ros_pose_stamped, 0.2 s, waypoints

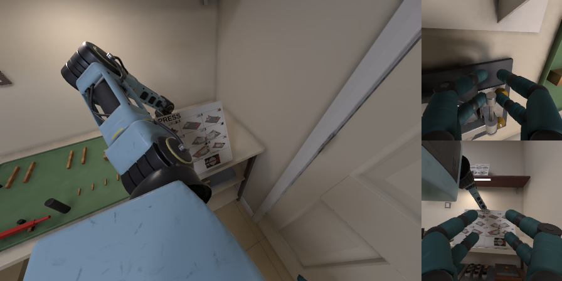R 244 -40 970, -7 86 50, 100 5 6, 36, tips 19 -26 131, 19 26 131, -19 26 131, -19 -27 131. L 73 674 869, -35 10 -93, -94 -4 34, 11, tips 19 14 131, 19 -14 131, -19 -14 129, -19 12 129. Base. Head 63 46. Camera 88 74 1413, 32 62 -72, 89 -45 0
right_pose: {position: {x: 0.2438, y: -0.0404, z: 0.9701}, orientation: {x: -0.325, y: -0.377, z: -0.608, w: 0.619}}
right_gripper: {position: 0.0363}
right_thumb: {thumb_x: 0.0187, thumb_y: -0.0263, thumb_z: 0.1311}
right_index: {index_x: 0.0186, index_y: 0.0263, index_z: 0.1308}
right_middle: {middle_x: -0.0186, middle_y: 0.0265, middle_z: 0.1308}
right_ring: {ring_x: -0.0186, ring_y: -0.0271, ring_z: 0.1308}
left_pose: {position: {x: 0.0729, y: 0.6739, z: 0.8691}, orientation: {x: 0.705, y: -0.686, z: -0.161, w: 0.087}}
left_gripper: {position: 0.0115}
left_thumb: {thumb_x: 0.0187, thumb_y: 0.0141, thumb_z: 0.1309}
left_index: {index_x: 0.0186, index_y: -0.0136, index_z: 0.1309}
left_middle: {middle_x: -0.0186, middle_y: -0.0141, middle_z: 0.1286}
left_ring: {ring_x: -0.0186, ring_y: 0.0123, ring_z: 0.1287}
base: {forward: 0.0000, left: 0.0000, turn_left: 0.000}
head: {pan: 1.101, tilt: 0.798}

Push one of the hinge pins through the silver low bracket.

right_pose: {position: {x: 0.2439, y: -0.0406, z: 0.9701}, orientation: {x: -0.326, y: -0.377, z: -0.608, w: 0.619}}
right_gripper: {position: 0.0367}
right_thumb: {thumb_x: 0.0187, thumb_y: -0.0262, thumb_z: 0.1311}
right_index: {index_x: 0.0186, index_y: 0.0263, index_z: 0.1307}
right_middle: {middle_x: -0.0186, middle_y: 0.0264, middle_z: 0.1309}
right_ring: {ring_x: -0.0186, ring_y: -0.0272, ring_z: 0.1308}
left_pose: {position: {x: 0.0731, y: 0.6758, z: 0.8693}, orientation: {x: 0.704, y: -0.686, z: -0.162, w: 0.087}}
left_gripper: {position: 0.0118}
left_index: {index_x: 0.0186, index_y: -0.0144, index_z: 0.1309}
left_middle: {middle_x: -0.0186, middle_y: 0.0018, middle_z: 0.1209}
left_ring: {ring_x: -0.0186, ring_y: -0.0031, ring_z: 0.1209}
base: {forward: -0.0001, left: 0.0001, turn_left: 0.000}
